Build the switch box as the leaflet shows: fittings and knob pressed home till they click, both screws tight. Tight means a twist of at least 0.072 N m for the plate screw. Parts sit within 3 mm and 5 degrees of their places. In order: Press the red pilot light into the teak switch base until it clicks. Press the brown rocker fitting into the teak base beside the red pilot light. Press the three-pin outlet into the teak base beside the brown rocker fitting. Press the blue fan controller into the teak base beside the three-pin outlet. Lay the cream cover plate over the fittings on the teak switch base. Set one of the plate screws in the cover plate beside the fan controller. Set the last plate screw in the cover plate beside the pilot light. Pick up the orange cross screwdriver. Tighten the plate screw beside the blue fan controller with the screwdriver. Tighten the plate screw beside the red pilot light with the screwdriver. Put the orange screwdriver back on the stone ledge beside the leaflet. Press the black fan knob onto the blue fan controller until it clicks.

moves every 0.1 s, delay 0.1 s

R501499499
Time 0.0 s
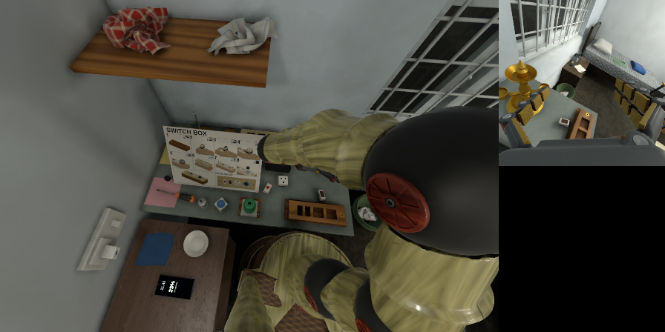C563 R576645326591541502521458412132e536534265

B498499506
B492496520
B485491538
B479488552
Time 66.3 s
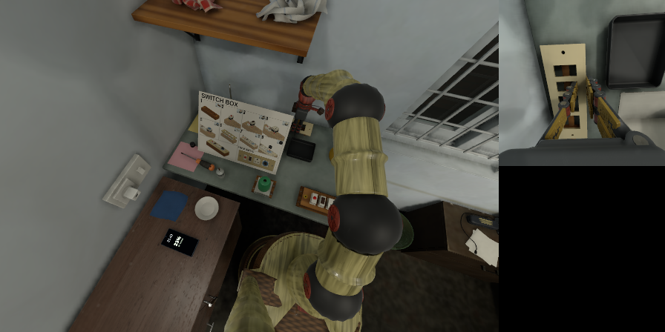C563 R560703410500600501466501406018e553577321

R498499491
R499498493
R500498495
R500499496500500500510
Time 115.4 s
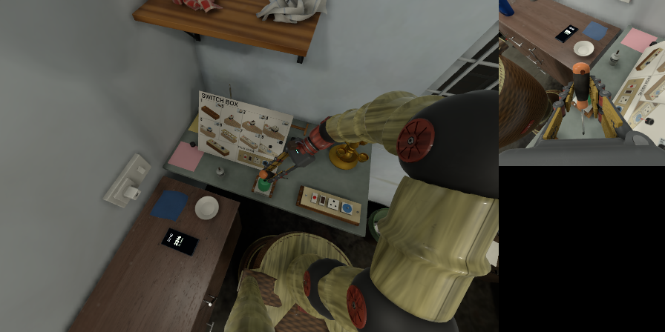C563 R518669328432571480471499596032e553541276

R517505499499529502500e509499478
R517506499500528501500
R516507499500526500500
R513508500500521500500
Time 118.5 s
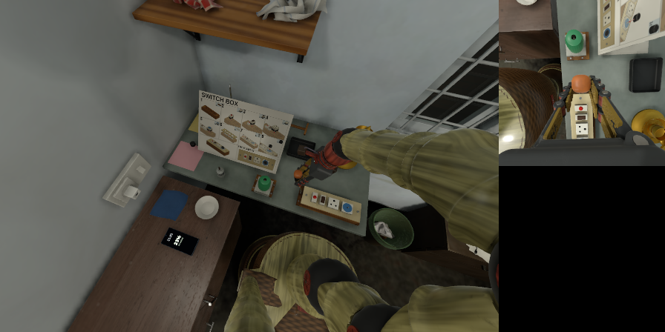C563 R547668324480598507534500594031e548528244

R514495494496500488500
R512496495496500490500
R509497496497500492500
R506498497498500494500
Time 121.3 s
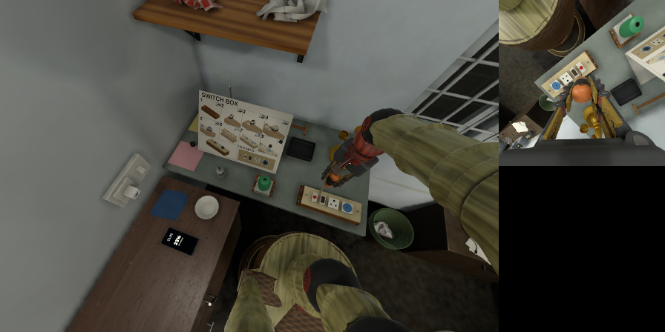C563 R570649315499600501433499575030e544526229

R532499486499450499500
R532499487499450499500
R532500486499450499500
R533500486500451499500
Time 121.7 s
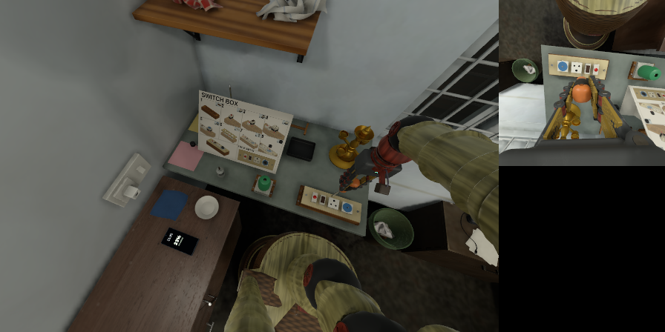C563 R584649309499600500401499510030e543526230

R533499486500451499500
R532499486500450499500
R532500487499450499500
R532501487499450499500
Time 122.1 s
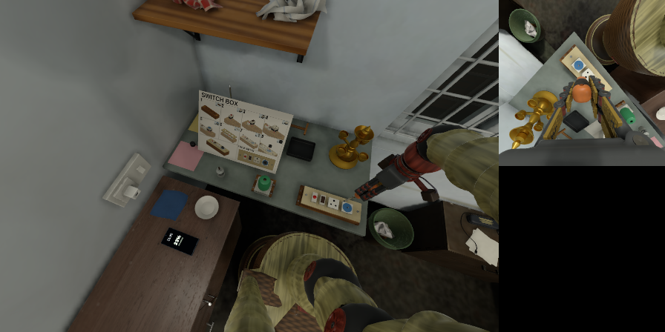C563 R597649304499600501419499441030e543526233

R530502487500453499500
R525502489500460499500
R518502491500470499500
R511502494500480499500
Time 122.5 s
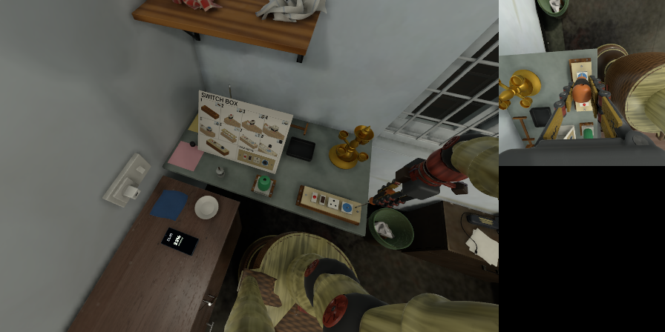C563 R609651299499600500469500405030e546526236

R506502497500489499500
hold
hold
hold
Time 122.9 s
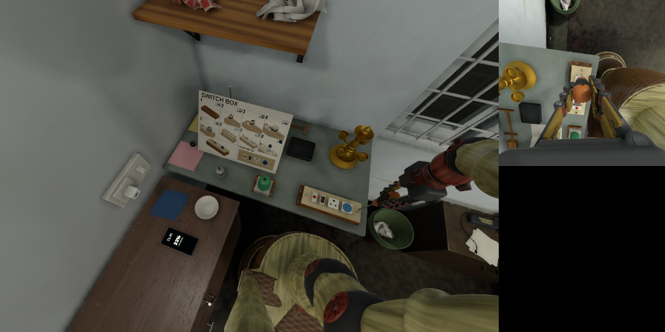C563 R611652298500600500483500401030e547526238

R499499499500500501500
hold
R500498499
hold
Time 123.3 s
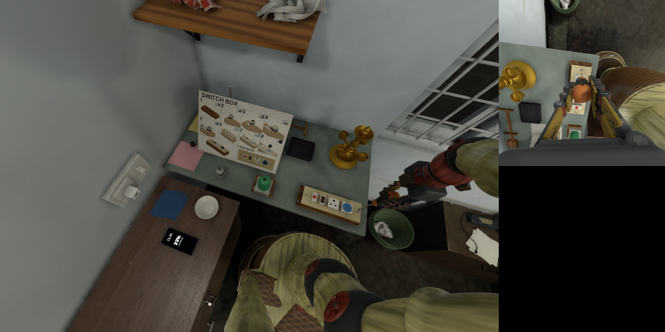C563 R611652298499600500483500401030e548526238

hold
hold
R500499499
hold
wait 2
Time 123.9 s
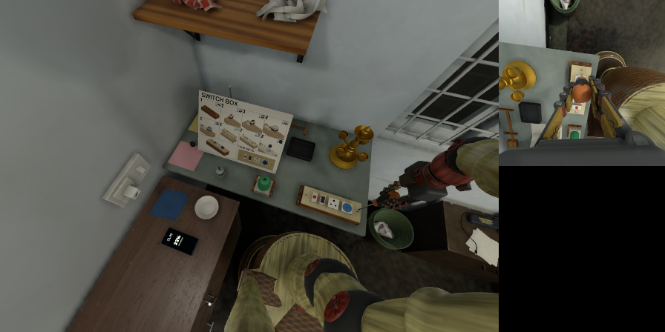C563 R611652298499600500483500401030e548526238

R504506498
R508512497
R507512498
R502507499
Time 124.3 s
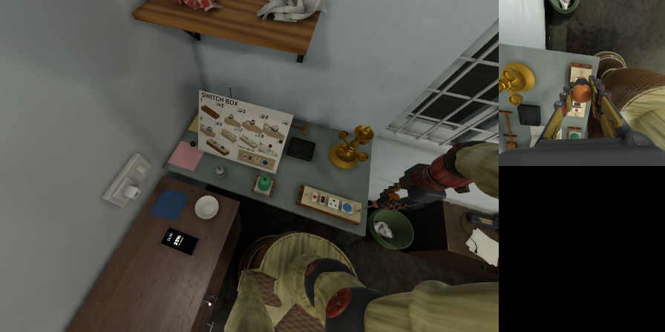C563 R613655298499600500483500401030e550526240

R499503499
R498502498
R499502499
R499503499500503500500
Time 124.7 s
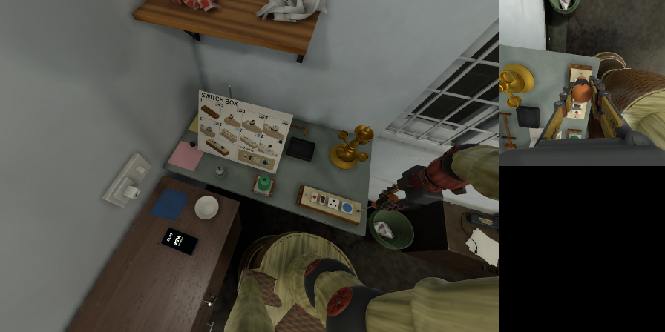C563 R613657298500600500483500401030e551527241

R499503498500516500500
R498503496500532500500
R497503495501546500500
R496503495501554500500
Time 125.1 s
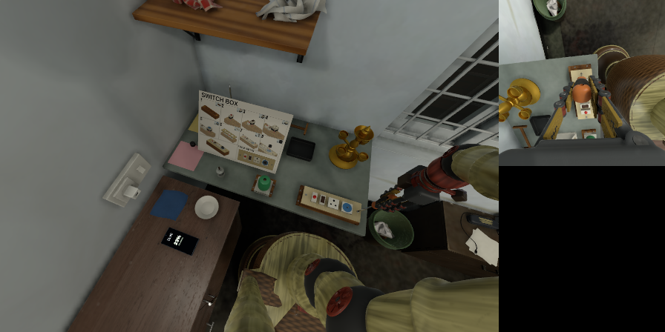C563 R613657298500600500461500408030e551527241

R495503496500558500500
R495503497500559500500
R495503498501559500500
R495503499501559500500
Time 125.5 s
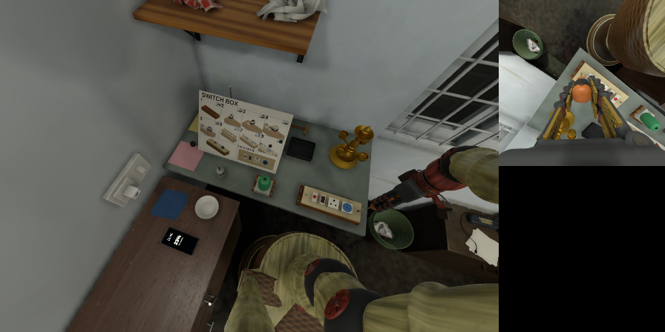C563 R611657296499600500403499476030e550527240

R495503500501559500500
R495503501501559499500
R496503502501559499500
R497503503501559499500
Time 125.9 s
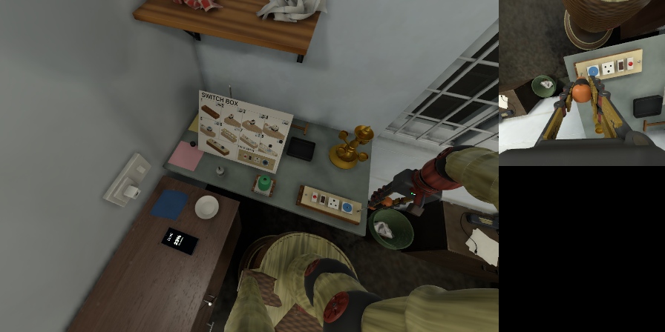C563 R609657297499600500419500558030e549527239

R498503503501559500500
R499503504501559499500
R500503504500559499500
R501503503500559499500
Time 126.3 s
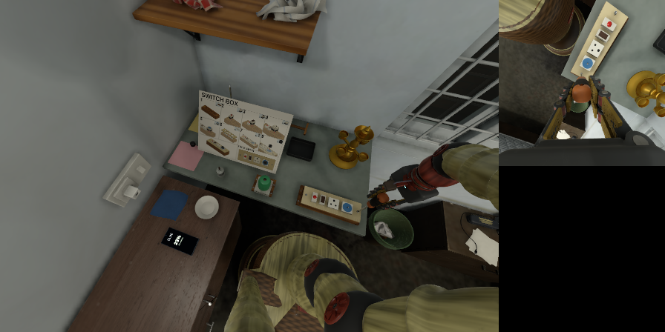C563 R608657299499600500491500600030e549527240

R503503502501559499500
R503503502501559499500
R504503502500559499500
R505503501500559499500
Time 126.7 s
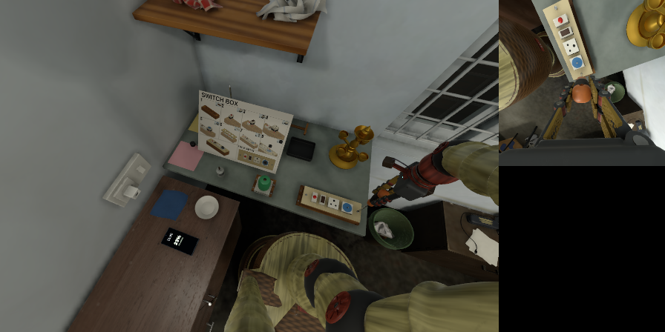C563 R609657301499600500570500572030e550527241

R505503499500559500500
R505503498500558499500
R504503498500552499500
R503503497500542500500e505498505
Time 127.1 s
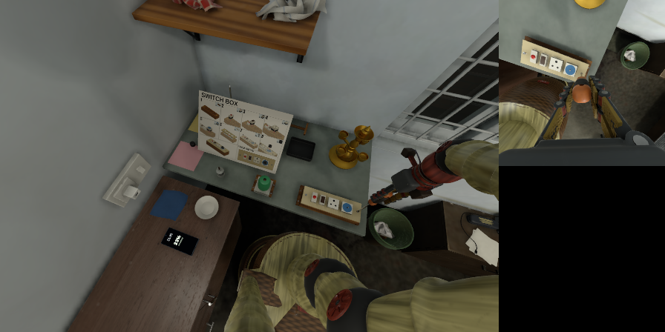C563 R611657301499600501600501496030e552527242

R502503498500525500500
hold
hold
hold
